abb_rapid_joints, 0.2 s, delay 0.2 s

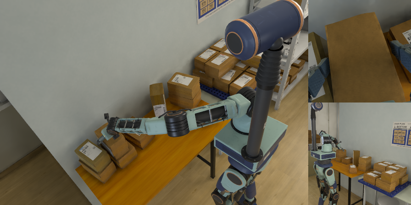R joints -75 77 -58 65 40 34 36, 629 465 953, 62 -2 -79, -3 -100 0, 122. Torso joints 450. Base. Camera -334 747 2027, 60 -41 -68, -67 -72 -16
MoveAbsJ [-74.5,76.9,-57.8,64.7,39.7,34.0,35.9], vmax, fine, tool0;
g_MoveTo 122.0;
Set_torso [450.2];
Set_base [0.0,0.0,0.0];

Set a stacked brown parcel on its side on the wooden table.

MoveAbsJ [-74.4,77.5,-57.6,64.5,39.8,33.6,36.2], vmax, fine, tool0;
Set_base [0.0,-0.1,0.0];
